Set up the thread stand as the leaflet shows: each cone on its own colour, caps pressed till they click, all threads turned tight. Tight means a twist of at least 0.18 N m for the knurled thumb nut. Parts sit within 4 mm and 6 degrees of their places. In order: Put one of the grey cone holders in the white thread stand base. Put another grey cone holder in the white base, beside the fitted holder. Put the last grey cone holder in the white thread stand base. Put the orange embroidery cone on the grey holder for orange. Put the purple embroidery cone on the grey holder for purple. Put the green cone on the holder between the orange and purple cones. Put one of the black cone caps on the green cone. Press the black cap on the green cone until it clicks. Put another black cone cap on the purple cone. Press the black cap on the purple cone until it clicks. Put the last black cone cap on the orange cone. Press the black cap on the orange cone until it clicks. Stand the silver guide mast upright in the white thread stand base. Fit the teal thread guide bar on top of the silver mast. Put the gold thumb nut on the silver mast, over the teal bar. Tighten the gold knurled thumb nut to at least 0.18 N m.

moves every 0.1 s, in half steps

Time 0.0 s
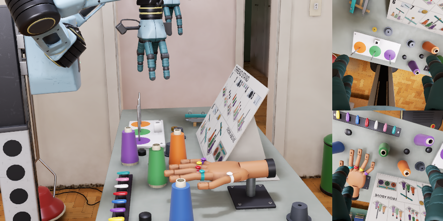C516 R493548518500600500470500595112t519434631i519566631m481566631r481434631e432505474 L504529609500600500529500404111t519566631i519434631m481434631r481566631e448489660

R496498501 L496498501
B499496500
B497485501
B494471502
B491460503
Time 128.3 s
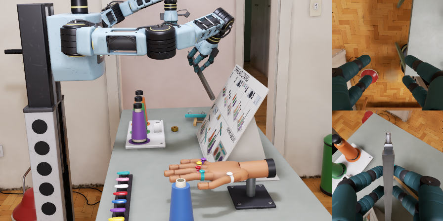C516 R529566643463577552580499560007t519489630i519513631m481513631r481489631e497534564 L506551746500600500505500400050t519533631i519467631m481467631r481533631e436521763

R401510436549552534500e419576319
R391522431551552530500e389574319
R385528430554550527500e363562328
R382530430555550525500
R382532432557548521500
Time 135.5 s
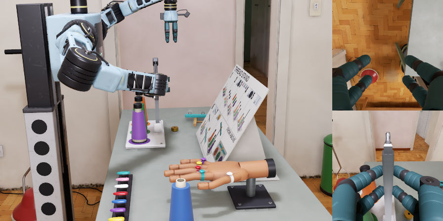C516 R491580621497522598600499503008t519489630i519513631m481513631r481489631e445545512 L506551746500600500505500400050t519533631i519467631m481467631r481533631e436521763

R497504500498500494500i499469481m499467480r499532480
R497502500498500494500i499469480m499467479r499532479
R499502498i499469480m499467479r499532479
R499504498499500496500i499469480m499468479r499532479
R499504498i499469480m499468479r499532479
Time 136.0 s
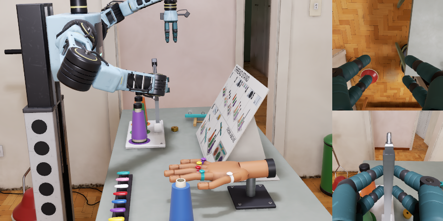C516 R491581621498523597600496503007t519489630i519513631m481512631r481489631e445545512 L506551746500600500505500400050t519533631i519467631m481467631r481533631e436521763

R499504498499500498500i499468480m499468479r499532479
R499504498500500500500i499468480m499468480r499532479
R499504498500500503500
R497504500501500504500
R497504500502500506500
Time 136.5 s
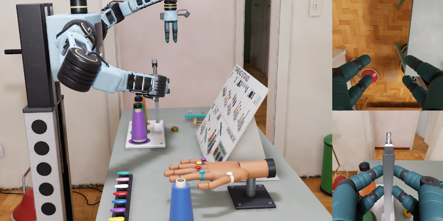C516 R491582621498523597600497503007t519489630i519513630m481512631r481489631e445546512 L506551746500600500505500400050t519533631i519467631m481467631r481533631e436521763

R497504500
R497504500502500503500
R497504500i499469480m499468479r499532479
R497504500502500499500i499469481m499468480r499532480
R497504500500500497500
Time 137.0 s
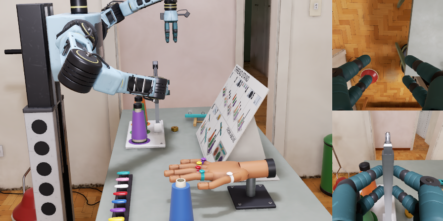C516 R491583621497522598600499503007t519489630i519513630m481512631r481489631e445546513 L506551746500600500505500400050t519533631i519467631m481467631r481533631e436521763

R497504500499500496500
R497504500501500494500
R499504498500500493500
hold
R500504500i499469480m499468480r499532479
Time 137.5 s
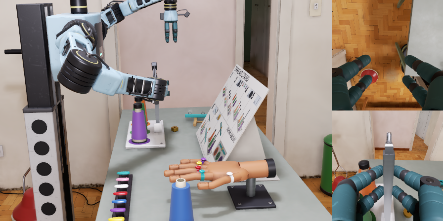C516 R491584621498522598600496503007t519489630i519513630m481512630r481489631e445547513 L506551746500600500505500400050t519533631i519467631m481467631r481533631e436521763

R500504500499500498500
R498504501
R497504500498500501500
R497504500498500504500
R497504500499500506500
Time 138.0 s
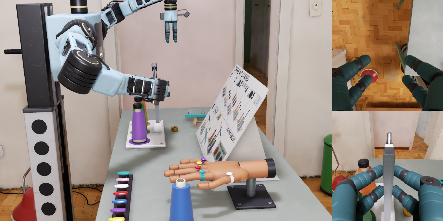C516 R491585621498523597600496503007t519489630i519513630m481512630r481488631e445547513 L506551746500600500505500400050t519533631i519467631m481467631r481533631e436521763

R499504498500500507500
hold
R497504500
R497504500i499469481m499468480r499532479
R497504500499500498500
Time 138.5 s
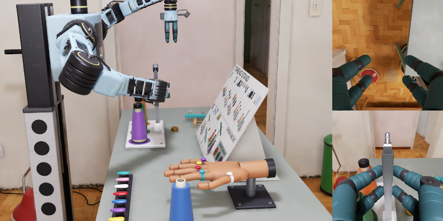C516 R491585621497523597600499503007t519489630i519512630m481512631r481489631e446548513 L506551746500600500505500400050t519533631i519467631m481467631r481533631e436521763

R497504500499500496500
R497504500500500493500
R497504500501500492500
R499504498
R499504498501500494500
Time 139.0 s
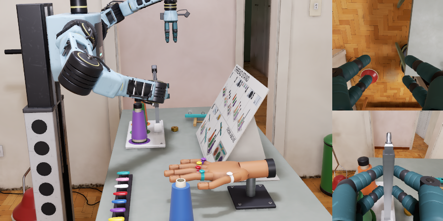C516 R491587621498523597600495503007t519489630i519513630m481512630r481488631e445548513 L506551746500600500505500400050t519533631i519467631m481467631r481533631e436521763

R499504498
R499504498500500500500
R499504498
R500504500501500504500
R499504498499500506500
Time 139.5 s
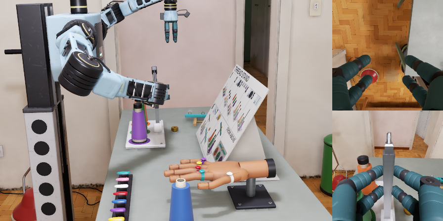C516 R491588621498523597600496503007t519489630i519513630m481512630r481488631e446548513 L506551746500600500505500400050t519533631i519467631m481467631r481533631e436521763

R497504500499500506500
R497504500499500506500
hold
R497506500501500502500
R497506500502500499500
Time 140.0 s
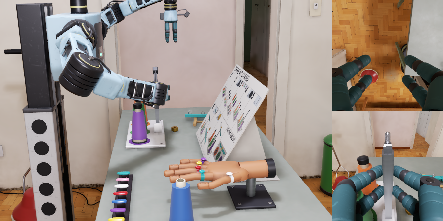C516 R491588621497523597600498503007t519489630i519512630m481512631r481489630e446549513 L506551746500600500505500400050t519533631i519467631m481467631r481533631e436521763

R499504498502500496500
R499502498501500492500
R499502498501500492500
R499500498500500500500
hold
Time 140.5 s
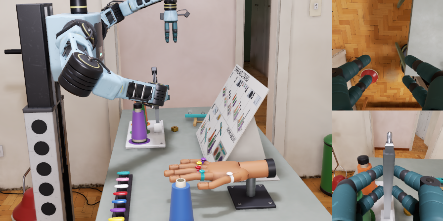C516 R491588621498522598600495503007t519489630i519513630m481512630r481488630e446549513 L506551746500600500505500400050t519533631i519467631m481467631r481533631e436521763

hold
hold
hold
Rt500518491i499470482m499469481r499531481 L498500497t500499500i500501500m500501500r500499500
R497498500t500509496i499485493m499484492r500516492 L502506489t500495500i500505500m500505500r500495500
Rt500499500i500501500m500501500r500499500 L510516476500502500500
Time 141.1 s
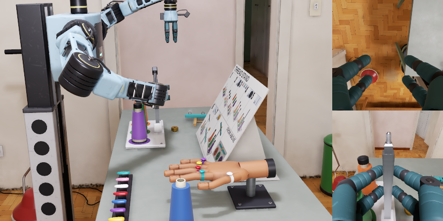C516 R491588621498522598600497503008t519489630i519513630m481512631r481488631e446549513 L506551746500600500505500400048t519532631i519468631m481468631r481532631e436521763

Rt500498500i500502500m500502500r500498500 L522534452t500495500i500505500m500505500r500495500
R500496500t500496500i500504500m500504500r500496500 L534550428500504500500t500495500i500505500m500505500r500495500
R499494498t500490500i500509500m500510500r500490500 L544566407500504500500t500499500i500501500m500501500r500499500
Rt499489501i500510500m500510500r500489500 L550574392499506498500t500492498i500514497m500514497r500487497
R499494488t499493501i500507500m500507500r500492500 L553580385499506498500t500498500i500503500m500503500r500498500
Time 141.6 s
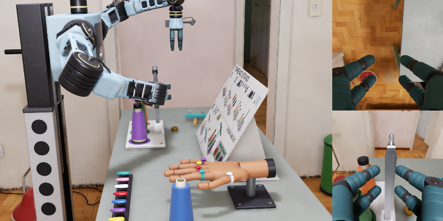C516 R491587621498522598600497503026t519479630i519521631m481521631r481479631e446549513 L513560733499600501502501400034t519525631i519474631m481474631r481525631e443518760

R500490476i500503500 L555582381499506498500t500491498i500514496m500514496r500487496e582472460
R500476448493500500500r500499500 L555584381499506498500t500502501i500497501m500497501r500503501e586474452
R501460423483500500500 L556584380499508498500
R504446396466500500500 L555584381
R508438381450502499500t500499500 L555584381498506497500
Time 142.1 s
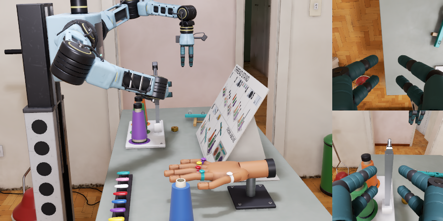C516 R491583613498527596600497503031t518477631i519524631m481524631r481476631e440538510 L523575712499600501498501400028t519523631i519478631m481478631r481522630e461513751

R508436371440502499500 L556584380498506497500
R508438368433502499500 L556584380498508497500
R510438367430502499500 L558584382498508497500
R512440366428502500500 L558584382498508497500e585534399
R513438365428502500500 L558586382498506497500e579540391
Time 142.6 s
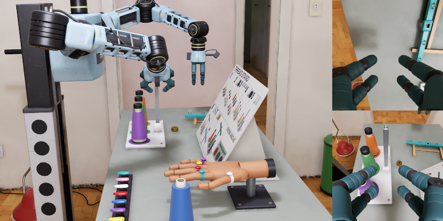C516 R494571586499565576600497503032t518476631i519524631m481524631r481476631e427519511 L536592688499600501493501400031t519524631i519476631m481476631r481523631e479517734

R512438366428502500500 L556584383498506497500
R512438366428502500500 L554580387498506497500
R512440366428502500500 L550574395498506497500
R513440367428502500500 L538560416
R511440369428502500500e513476508 L527542438
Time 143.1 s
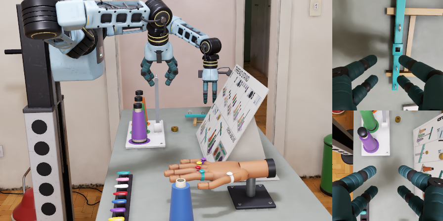C516 R496561559500592538600499504032t518476631i519524631m481524631r481476631e424512513 L546608667499600500489500401031t519524631i519476631m481476631r481523631e490527713

R510442374431502500500e514470509 L516524464
R507448386438500500500e511466512
R506458409454500501500
R505470435470500499500
R502482462
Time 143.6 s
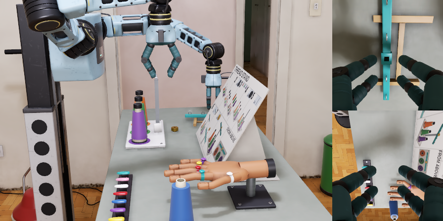C516 R498552538500600503600500503032t518476631i519524631m481524631r481476631e425507515 L548611662500600500489500401031t519524631i519476631m481476631r481523631e492530708

R500490480
hold
hold
hold
hold
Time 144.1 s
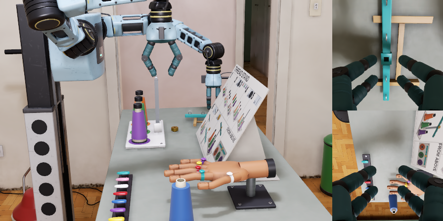C516 R499551535500600500600500503032t518476631i519524631m481524631r481476631e425506515 L548611662500600500489500401031t519524631i519476631m481476631r481523631e492530708

hold
hold
R496498505
hold
hold
R496498505
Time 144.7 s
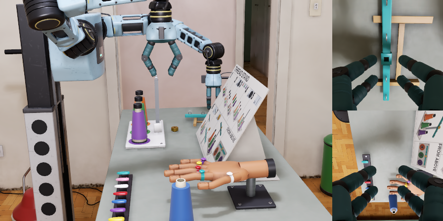C516 R499551535500600500600500503032t518476631i519524631m481524631r481476631e425506515 L548611662500600500489500401031t519524631i519476631m481476631r481523631e492530708

hold
hold
hold
L500510503
L501522504
L501542504
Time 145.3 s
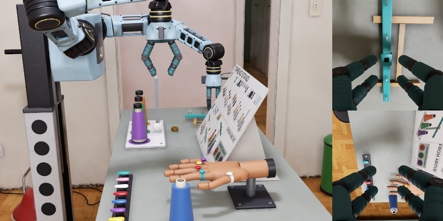C516 R498551536500600500600500503032t518476631i519524631m481524631r481476631e425506515 L548611662500600500489500401031t519524631i519476631m481476631r481523631e492531708

L501556504
L501556504
L500546503
L498528504
L497516502
